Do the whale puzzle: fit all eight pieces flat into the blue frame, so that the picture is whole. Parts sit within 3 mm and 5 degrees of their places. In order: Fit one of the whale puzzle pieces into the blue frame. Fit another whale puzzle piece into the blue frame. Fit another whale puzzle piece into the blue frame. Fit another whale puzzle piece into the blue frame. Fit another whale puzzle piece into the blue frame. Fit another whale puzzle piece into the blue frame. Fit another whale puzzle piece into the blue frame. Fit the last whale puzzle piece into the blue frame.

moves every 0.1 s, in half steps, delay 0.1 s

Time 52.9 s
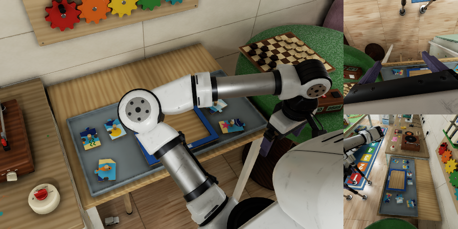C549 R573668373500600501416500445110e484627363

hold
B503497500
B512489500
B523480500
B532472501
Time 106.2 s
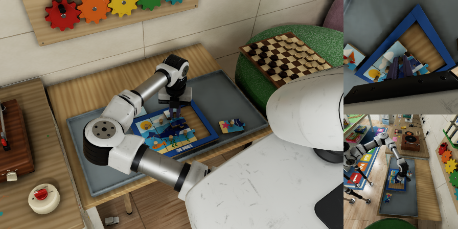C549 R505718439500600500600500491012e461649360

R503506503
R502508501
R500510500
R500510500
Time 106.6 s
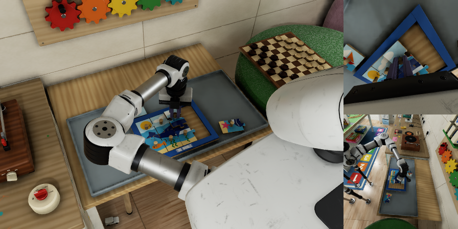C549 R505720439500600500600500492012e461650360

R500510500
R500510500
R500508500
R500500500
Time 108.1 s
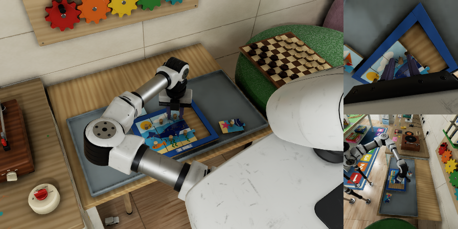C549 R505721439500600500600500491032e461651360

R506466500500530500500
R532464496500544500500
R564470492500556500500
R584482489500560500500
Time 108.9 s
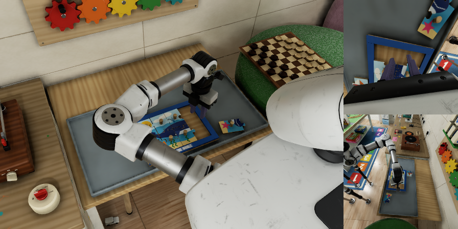C549 R534713435500600500565500424032e468648373

R596502488498560499500
R585504488500560500500
R569506490501556498500
R551508493501548498500
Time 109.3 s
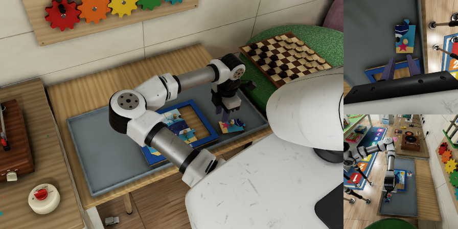C549 R553714433500600500526500403032e475649385

R532510496500536500500
R519510497500518500500
R509510499
R504508500
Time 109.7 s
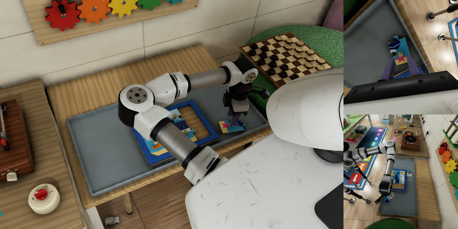C549 R558716432500600500509500400032e478651389

R502504501
hold
R500500500
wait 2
R499514502
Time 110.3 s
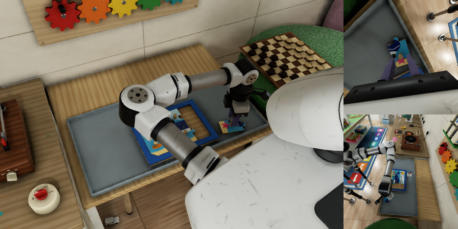C549 R558717432500600500510500400032e478651389

R499526502
R499528502
R499522502
R500514500
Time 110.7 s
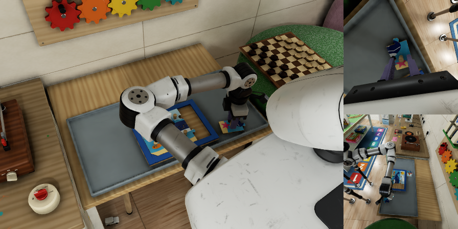C549 R558722433500600500510500400032e478654390

R498508499
R498504499500502500500
R500502500
hold
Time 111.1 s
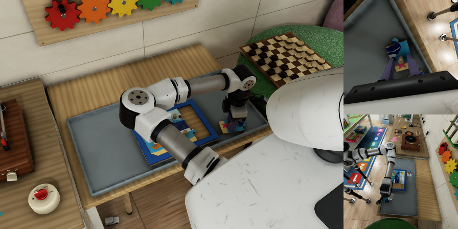C549 R558723433500600500509500400032e478654390

R500500500500500500468
hold
hold
hold
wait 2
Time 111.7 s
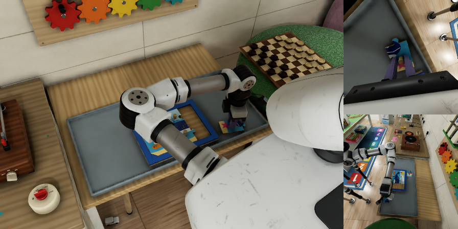C549 R557723433500600500509500400013e478654390

hold
hold
R500482500500498500500
R500462500500494500500
R494452500500472500500
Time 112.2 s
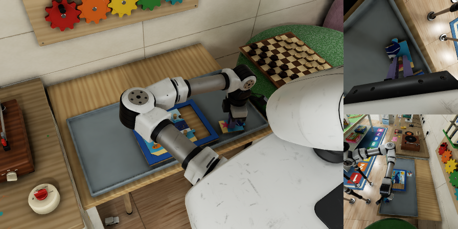C549 R557719433500600500511500401012e478652389

R487454499500448500500
R474462496500430500500e486478477
R460472492498420499500
R452484491498416499500
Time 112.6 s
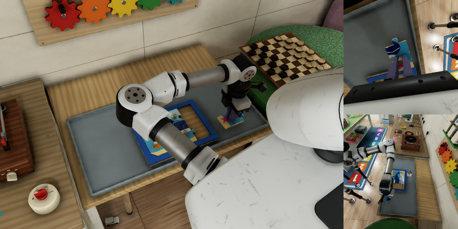C549 R553712432500600500550500413012e475647384

R450492490499414502500
R448498489499416502500
R448500489499416502500
R448500489499416502500
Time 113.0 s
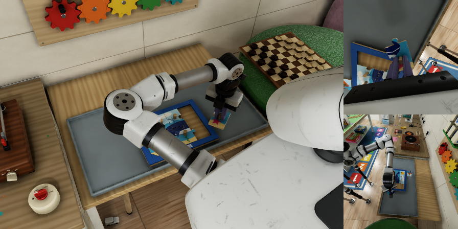C549 R542710430500600500592500461012e469643374

R448502489499416502500
R450508490500422500500
R454514492500434500500e481500462
R466522493500460500500
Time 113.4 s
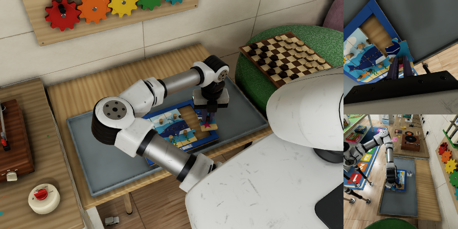C549 R530712427500600500597500526012e465640364

R483528495500484500500
R493524497
R498516499
R500510500
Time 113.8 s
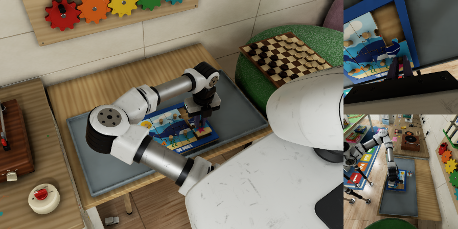C549 R527717426500600500594500533012e464642363

R502506501
hold
hold
hold
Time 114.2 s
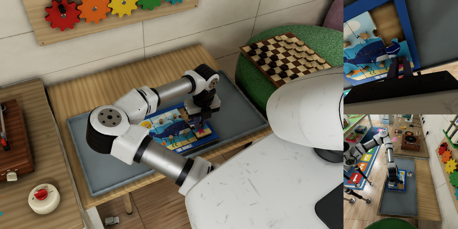C549 R527717427500600500594500533012e464643363

R500502500
R500504500
R501508498
R501510498
R500510500
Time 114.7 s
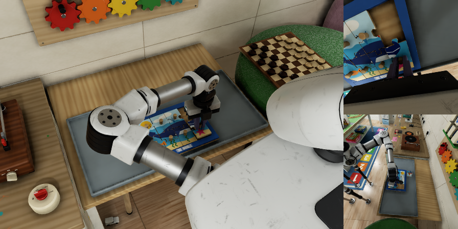C549 R527719426500600500594500533012e464644364

R500510500
R500510500
R500512500
R500508500
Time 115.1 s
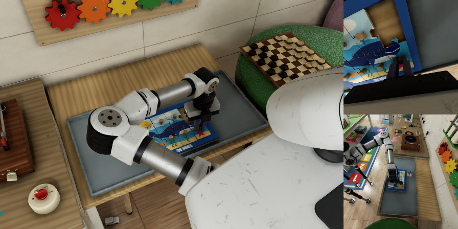C549 R527721426500600500594500533013e463644364

R500500500
hold
hold
hold
hold
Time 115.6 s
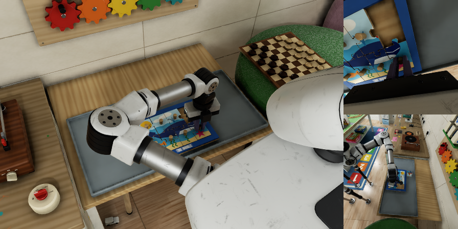C549 R527721426500600500594500533012e463644364

hold
R500500500500500500520
hold
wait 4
R500496500
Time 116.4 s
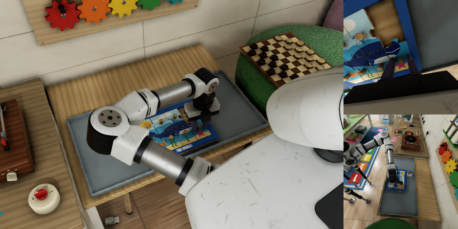C549 R527721426500600500594500533032e463644364

R497480501500502500500
R490462504500504500500
R459464516500506500500
R426476528500506500500
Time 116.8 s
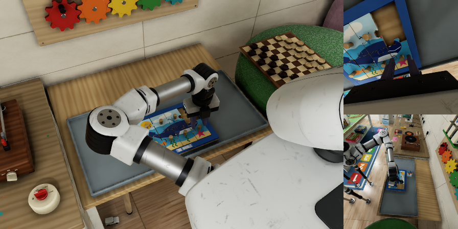C549 R523715428500600500595500530032e463642361

R405490537500506500500
R398498538500508500500
R396502537500508500500
R395502539500506500500
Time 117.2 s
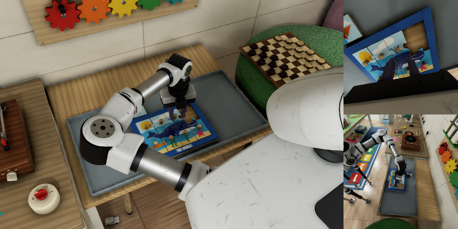C549 R498713437501600500597499524032e460644355

R395504539500506500500
R398504538502508501500
R403504536501508503500
R410504534501506503500
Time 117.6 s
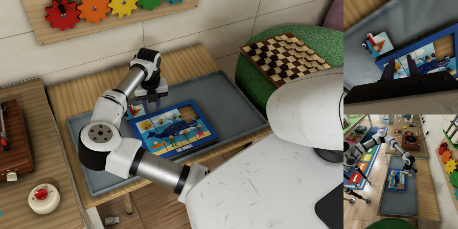C549 R476714445500600500598500519032e460647355

R433508526502506501500
R456510517500506500500
R474510511
R486508507
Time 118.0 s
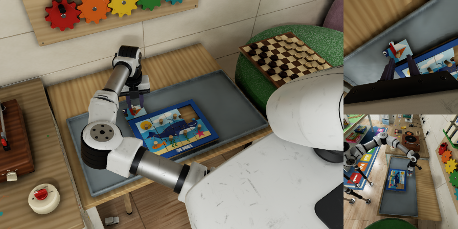C549 R467716448501600500599499516032e460650358

R495508502
R497506501
hold
hold
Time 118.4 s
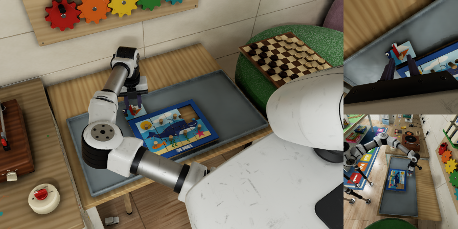C549 R467717448500600500599500516032e460651358

hold
R500512500
R502524501
R502526501
R500518500
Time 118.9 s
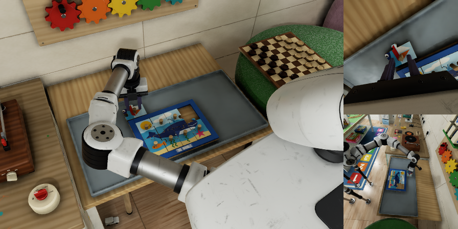C549 R467721449500600500599500516032e460653359

R499512497
R500508500
R500504500
R500502500
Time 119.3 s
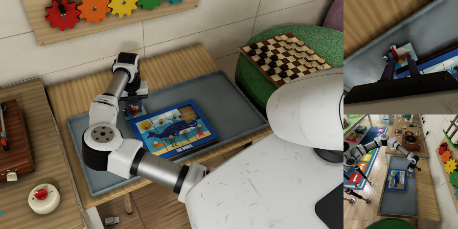C549 R467723448500600500599500516032e460653359

R500500500500500500468
R500500500
hold
hold
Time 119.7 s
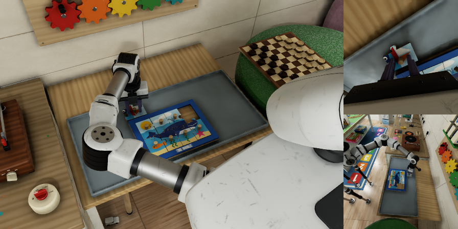C549 R467723448500600500599500516013e460654359

hold
hold
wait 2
R500478500
R504456500500494500500
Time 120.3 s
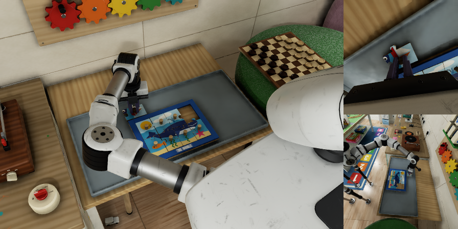C549 R467721448500600500599500516012e460653358

R527444498499468502500
R554446496499442502500
R578464495500426500500
R592486492498416499500
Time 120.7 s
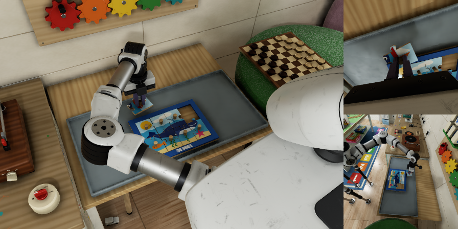C549 R478711448500600500586500552012e461645358

R598498493498412499500e512480518
R598500493500412500500
R598500493500414500500
R596500492497414501500
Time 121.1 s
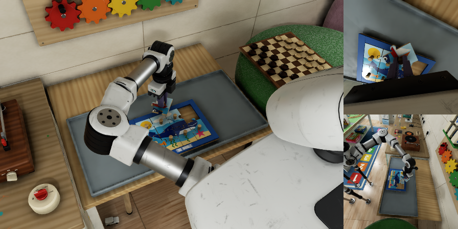C549 R499711446500600501536499593012e465639363

R594504493498416499500
R586512492500424500500
R559522494500452500500
R531528498498478499500
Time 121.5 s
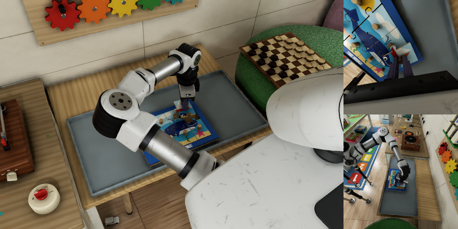C549 R518714445500600500484500599012e470634370

R511526500
R502518501
R500510500
R500506500
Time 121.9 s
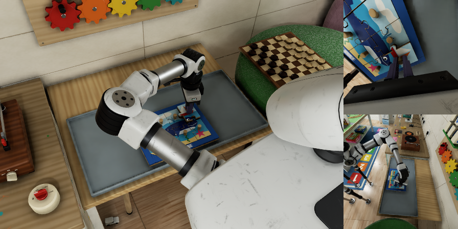C549 R518718445500600500482500598012e470637372

hold
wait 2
R500502500
hold
R501504503
